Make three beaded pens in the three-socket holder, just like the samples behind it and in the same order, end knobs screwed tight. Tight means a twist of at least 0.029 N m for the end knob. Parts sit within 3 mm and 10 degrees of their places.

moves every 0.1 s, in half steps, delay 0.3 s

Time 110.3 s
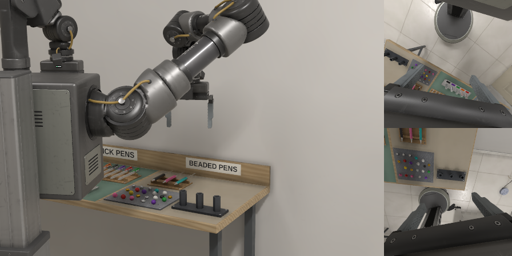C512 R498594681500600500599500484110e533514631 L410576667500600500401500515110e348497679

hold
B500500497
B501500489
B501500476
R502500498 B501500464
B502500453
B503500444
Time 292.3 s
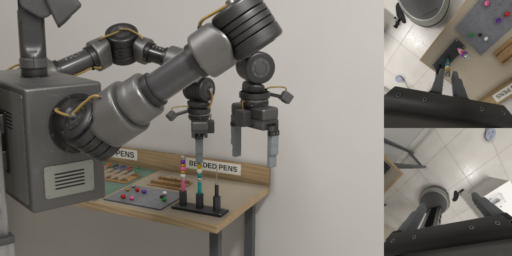C512 R535594586500600500559500419110e525514526 L505622687500600500479500598019e448535705

hold
hold
L498500502500502500497
L498500502500502500497
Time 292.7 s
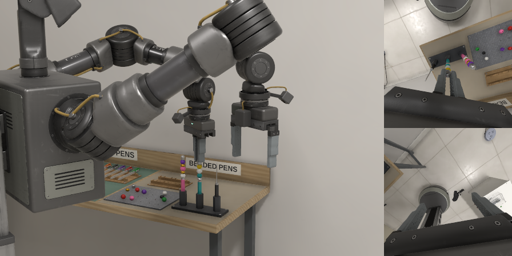C512 R535594586500600500559500419110e525514526 L505622687500600500451500587011e448536705

L500498500500500500497
L500498500500500500497
L500500500500500500497
L500500500500504500497
L500500500500528500497
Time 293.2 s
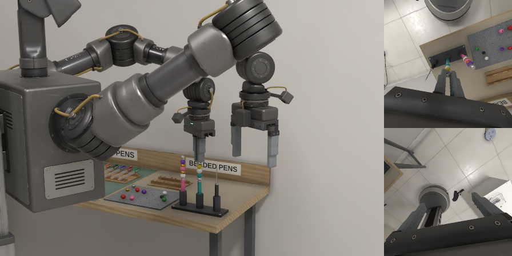C512 R535594586500600500559500419110e525514526 L505621687500600500452500587011e448536706

L500500500500558500497
L500500500500590498497e496476490
L498500500500614498497
L498500500500628500500
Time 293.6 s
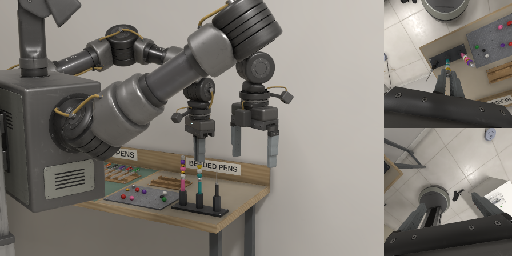C512 R535594586500600500559500419110e525514526 L505622687500600500462500593011e448536705

L500498500500630500500
L500498500500630500500e498468478
L500500500500632498500
L498500500500632498497e500480484
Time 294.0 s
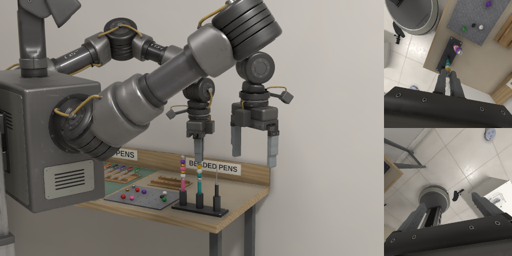C512 R535594586500600500559500419110e525514526 L505622687500600500537500593011e447531703

L498500500500630500497e500494494
L500498502500630500500e500496496
L500498500500630500500e500498498
L500498500500630498497e500500500
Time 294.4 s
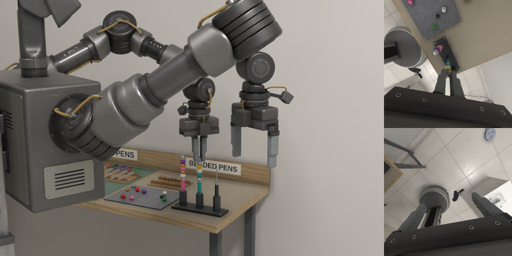C512 R535594586500600500559500419110e525514526 L505622687500600499596500528011e447526700

L500500500500630498500e500502502
L500500500500630498500e500498498
L500500500500630500497e500498498
L498500500500630500497e500500500
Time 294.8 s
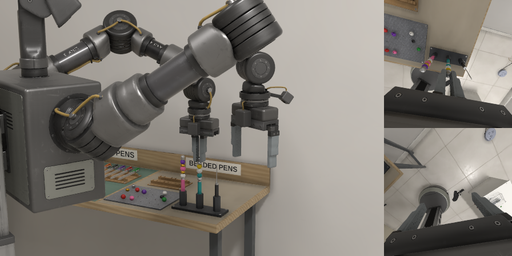C512 R535594586500600500559500419110e525514526 L505621687500600500576500435011e447526699

L498500500500630500497e500500500
L500500500500630498500e498500502
L500500500500630498500e500500500
L500500500500618500500e500500500
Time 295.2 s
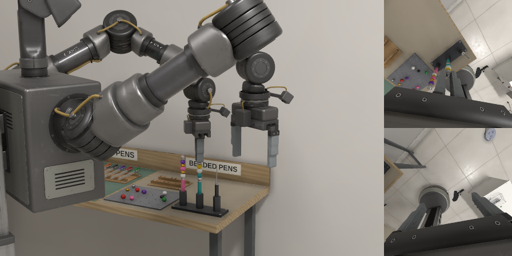C512 R535594586500600500559500419110e525514526 L505622687500600500508500400011e447526699

L500500500500604500500e500500500
L500500500500590500500
L498500500500578500500e500502502
L498498502500568500500
